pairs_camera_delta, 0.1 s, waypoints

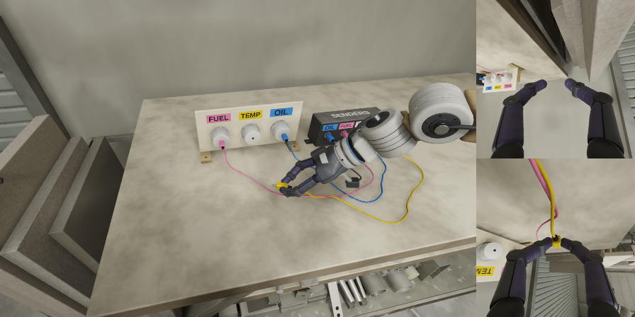R 114 63 547, -63 45 63, -28 62 -73, 9, tips 0 -12 145, 0 14 146. L -441 37 389, 12 1 99, -99 -10 12, 29, tips 0 23 146, 0 -22 147. Base. Head -11 40. Camera 490, 0 -76 -65

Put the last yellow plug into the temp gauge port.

R: position x=-20 y=-19 z=+23 rotation rx=-0.1 ry=+7.3 rz=+6.1 grip=-9 thumb thumb_x=+0 thumb_y=+16 thumb_z=-8 index index_x=+0 index_y=-27 index_z=-15 | L: position x=+1 y=+0 z=-1 grip=+1 thumb thumb_x=+0 thumb_y=+0 thumb_z=+0 index index_x=+0 index_y=+0 index_z=-1 | base forward=+0 left=+0 turn_left=+0.0 | head pan=+0.2 tilt=+0.0
